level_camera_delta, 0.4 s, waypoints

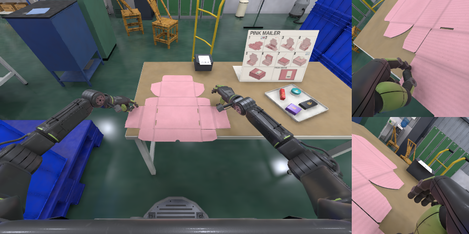R 232 561 571, -14 88 45, -24 -47 85, 65, tips 16 8 124, 21 88 125, 4 88 125, -12 89 122, -28 90 109. L -263 584 483, 1 100 1, -48 1 -87, 0, tips 33 -78 95, 29 -110 121, 6 -40 64, -10 -38 58, -22 -38 54. Base. Head 0 52. Camera 1394, 0 79 61, 100 0 0

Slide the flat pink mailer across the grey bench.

R501504452500499500511t500489500i500499500m500500501 L498502459500498500500t501499500i500503502m499500501r500500500l500500500 B500500500 E501500
